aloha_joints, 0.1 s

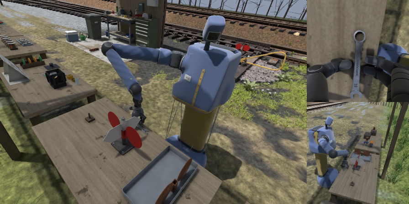R joints 102 46 -126 133 -65 -12 -9, 514 -243 6, 0 0 -100, -100 -2 0, 30, tips 0 -27 158, 15 26 160, -15 26 160. Torso joints 624. Base. Camera 1203 503 945, -63 -54 -56, -68 73 6
[1.776, 0.809, -2.191, 2.330, -1.131, -0.216, -0.165, 0.20, 0.000, -0.027, 0.158, 0.015, 0.026, 0.160, -0.015, 0.026, 0.160, 0.624, 0.000, 0.000, 0.000]

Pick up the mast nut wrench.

[1.771, 0.809, -2.192, 2.326, -1.128, -0.220, -0.169, 0.20, 0.000, -0.028, 0.158, 0.015, 0.026, 0.161, -0.015, 0.026, 0.160, 0.624, 0.000, 0.000, 0.000]
